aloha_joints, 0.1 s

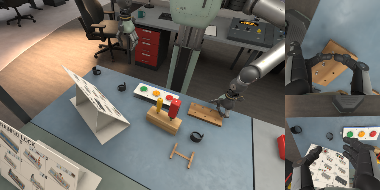R joints 129 53 -123 123 -77 18 63, 444 -277 317, 0 0 -100, -6 100 0, 56, tips 0 -38 145, 23 36 147, 0 36 147, -23 36 146. L joints 84 58 -121 101 -54 -10 -20, 445 360 31, 0 -1 -100, 87 50 0, 3, tips 0 12 129, 23 -90 139, 0 -8 130, -23 -92 138. Torso joints 831. Base. Camera 1144 157 759, -62 -29 -73, -44 90 2
[1.462, 1.018, -2.116, 1.762, -0.942, -0.170, -0.342, 0.02, 0.000, 0.012, 0.129, 0.023, -0.090, 0.139, 0.000, -0.008, 0.130, -0.023, -0.092, 0.138, 2.244, 0.923, -2.151, 2.152, -1.336, 0.310, 1.091, 0.45, 0.000, -0.038, 0.145, 0.023, 0.036, 0.147, 0.000, 0.036, 0.147, -0.023, 0.036, 0.146, 0.831, 0.000, 0.000, 0.000]

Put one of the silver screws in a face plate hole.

[1.494, 1.021, -2.087, 1.806, -1.001, -0.169, -0.252, 0.00, 0.000, 0.008, 0.127, 0.023, -0.092, 0.138, 0.000, -0.003, 0.127, -0.023, -0.091, 0.138, 2.245, 0.924, -2.152, 2.152, -1.336, 0.310, 1.090, 0.44, 0.000, -0.037, 0.145, 0.023, 0.037, 0.147, 0.000, 0.036, 0.147, -0.023, 0.035, 0.146, 0.831, 0.000, 0.000, 0.000]
